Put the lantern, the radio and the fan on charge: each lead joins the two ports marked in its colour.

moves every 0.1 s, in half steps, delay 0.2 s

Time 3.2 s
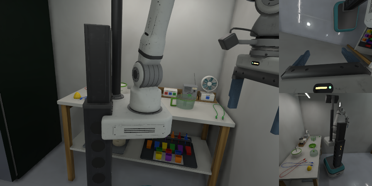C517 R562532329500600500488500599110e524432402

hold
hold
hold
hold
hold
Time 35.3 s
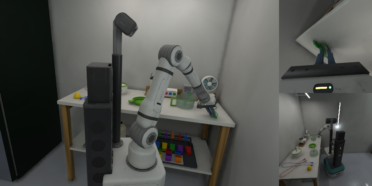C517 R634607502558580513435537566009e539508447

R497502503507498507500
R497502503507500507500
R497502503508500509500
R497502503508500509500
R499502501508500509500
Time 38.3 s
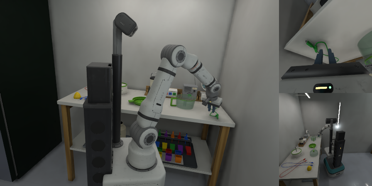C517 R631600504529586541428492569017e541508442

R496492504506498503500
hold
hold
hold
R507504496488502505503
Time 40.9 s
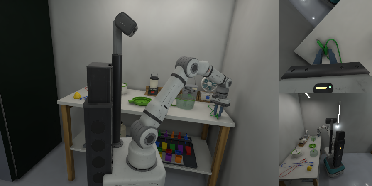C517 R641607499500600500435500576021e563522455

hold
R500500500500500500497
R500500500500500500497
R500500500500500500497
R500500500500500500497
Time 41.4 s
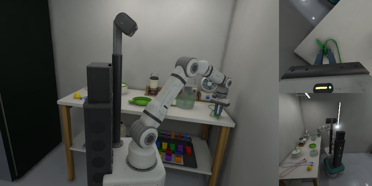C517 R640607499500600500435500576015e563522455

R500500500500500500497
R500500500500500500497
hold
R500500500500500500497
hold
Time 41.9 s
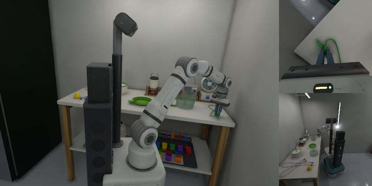C517 R641607499500600500435500576008e563522455

hold
hold
R497484497500510500500
R495470494500522500500
R492474491500538500500
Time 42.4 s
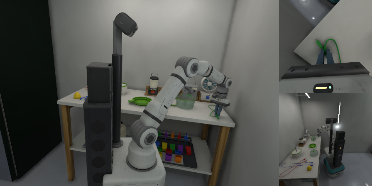C517 R641607499500600500435500576008e563522455

R491488487501552501500
R488498484501560501500
R485498484500564500500
R485498486500566500500
R487500485500564500500
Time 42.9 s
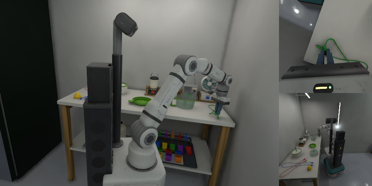C517 R638603496500600500474500596008e560519453

R487500485500564500500
R485498489500566500500
R485500492500566500500
R482500495500564500500
R480500496501564501500
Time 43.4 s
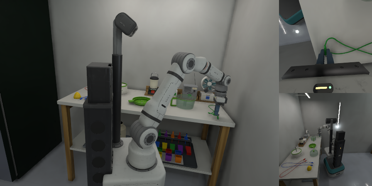C517 R634603493500600500534500594008e556516450

R480500499501564501500
R480500502500564500500
R478500506500566500500
R477500507500566500500
R477502507500564500500
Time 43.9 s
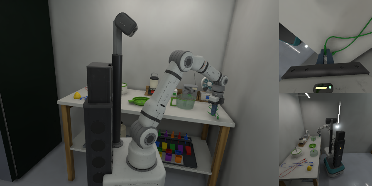C517 R629603493500600500581499558008e553514449

R477500507500564500500
R478502506501562501500
R483506508501550501500
R487512506500536500500
R491520502500522500500
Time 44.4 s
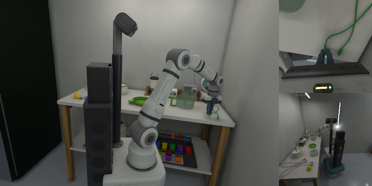C517 R623603495500600500600500503008e549512449

R497522500500510500514
R500514500
hold
R499500499
hold
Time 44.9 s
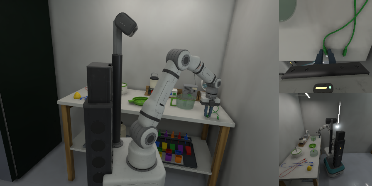C517 R622608495500600500599500489021e549513449

hold
hold
hold
R499480501491500505497
R494460503481498509500
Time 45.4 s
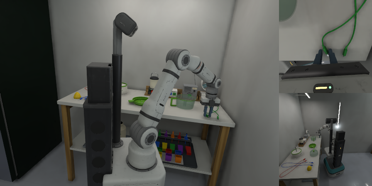C517 R621608495500600500599500489022e549513449

R491460502467496514497
R489470502455496519500
R491478505451496520500
R490480504455496519500
R491486502465498515500
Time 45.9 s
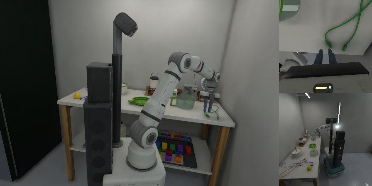C517 R620600496488596474599509490019e553517456

R494492503477498510500
R496494501488498505500
hold
R500498500499500501500
hold
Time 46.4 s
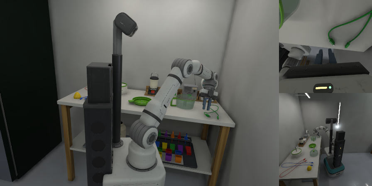C517 R618596496480586452598517490019e560525467

hold
hold
R506506500514488498500
R511510501529474496500
R514510498540464494500
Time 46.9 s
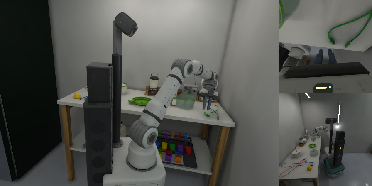C517 R618597497480586453598518491019e561525467

R517514501546458494500
R517512504548456494500
R515510505546458494500
R511508503536468495500
R507504502523478496500
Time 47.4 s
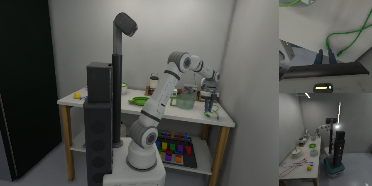C517 R622600497497599485595508531019e553516456

R503502500511488498500
hold
hold
hold
hold
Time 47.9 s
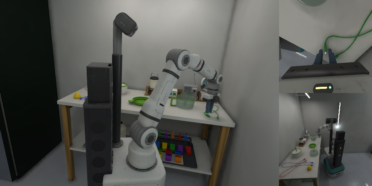C517 R624601497500600500589500545019e549513450

R499516501500504500500
R497534503500506500500
R499536501
R500528500
R500514500
hold
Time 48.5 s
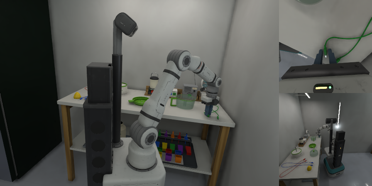C517 R623607498500600500590500543019e550514451

hold
R500500500500500500497
hold
hold
R499500499500500500497
hold
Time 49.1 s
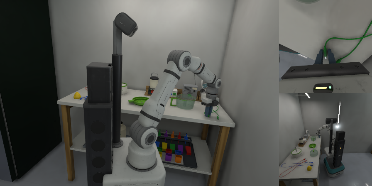C517 R623609498500600500590500543016e551514451

R500500500500500500497
hold
R500500500500500500497
hold
hold
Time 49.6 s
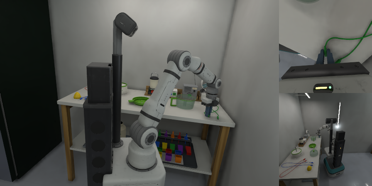C517 R623609498500600500590500543008e551514451

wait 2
R500498500500516500500
R499496499500532500500
R500496497501546501500
R499496496501556501500
R500498497500560500500
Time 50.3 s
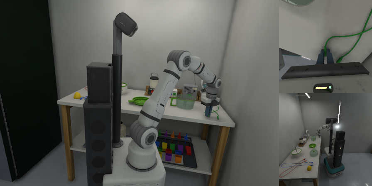C517 R623608497500600500596500528008e551514451

R499498496500558500500
R502502496500556500500
R502502496500550500500
R500502497500540500500
R499502499500528500512
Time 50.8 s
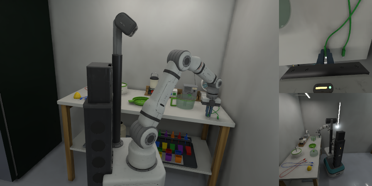C517 R623608496500600500597500475008e551514450

R499502499500514500500
R500500500
hold
hold
hold
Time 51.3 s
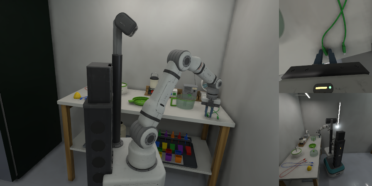C517 R623608496500600500591500458020e551514450

hold
hold
R497478500493496507500
R494456503484490512500
R491458502471484521500
R489468502459480529500
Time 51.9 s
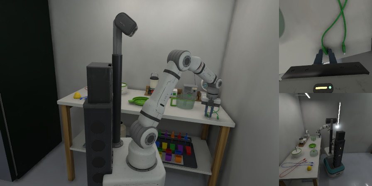C517 R623607496498600498591501460020e551514451

R490478504457478530500
R489480502460480528500
R492484500469484522500
R496490501479490516500
R497494500488494508500
